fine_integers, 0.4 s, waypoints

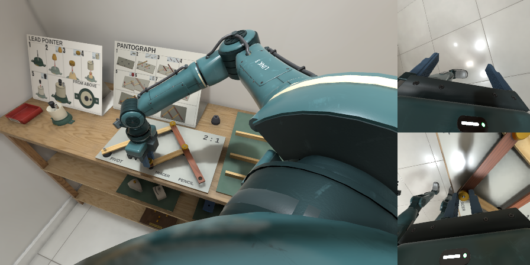R 458 -228 896, 0 0 -100, 44 -90 0, 24. L 200 254 547, -31 47 -82, 92 -6 -39, 110. Base. Head -48 46. Camera 82 -60 1426, 46 -52 -72, -75 -66 0
45832,-22797,89575,-30570,-7175,50,2444,19995,25390,54711,-19391,-16422,-961,11000,0,0,0,-8459,8103

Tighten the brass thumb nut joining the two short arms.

45887,-22791,89581,-31011,5053,133,0,20027,25438,54714,-19388,-16422,-969,11000,-8,-1,-1,-8457,8102
